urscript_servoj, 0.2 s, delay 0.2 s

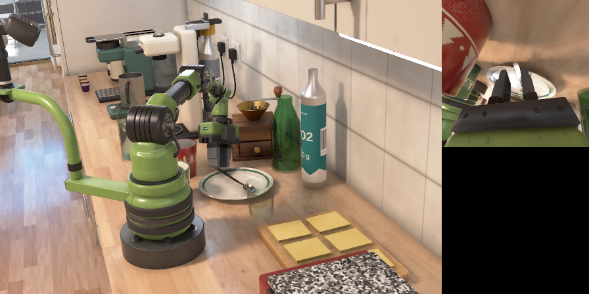R joints -10 80 45 -154 -97 153, 356 54 42, -42 -13 -90, 85 -41 -34, 22. Camera -893 -658 653, 81 46 -37, 47 -88 -7
servoj([-0.1773, 1.3916, 0.7912, -2.6830, -1.6879, 2.6771])
rq_move(194)

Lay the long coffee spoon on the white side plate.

servoj([-0.1772, 1.3312, 0.8330, -2.6720, -1.7135, 2.6869])
